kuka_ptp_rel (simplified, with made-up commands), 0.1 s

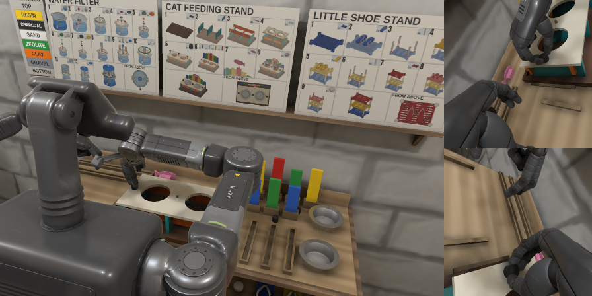R joints 101 5 -87 95 61 -71 47, 479 143 915, 11 -9 -99, 70 71 1, 11, tips 14 34 124, 24 60 125, 6 60 125, -10 43 56, -22 41 51. L joints 104 78 -84 110 104 -65 -14, 460 313 950, 0 0 -100, -69 72 0, 70, tips 15 -4 125, 23 -89 126, 6 -90 126, -10 -40 66, -22 -39 60. Torso joints 200. Base. Camera -284 -342 1510, 86 22 -47, 26 -96 3

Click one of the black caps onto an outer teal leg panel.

R: GRIP(0.3)
R: SET_thumb({thumb_x -0.5, thumb_y -7.1, thumb_z 2.0})
R: SET_index({index_x 1.0, index_y 4.1, index_z 1.1})
R: SET_middle({middle_x 0.0, middle_y 3.6, middle_z 1.1})
L: GRIP(70.3)
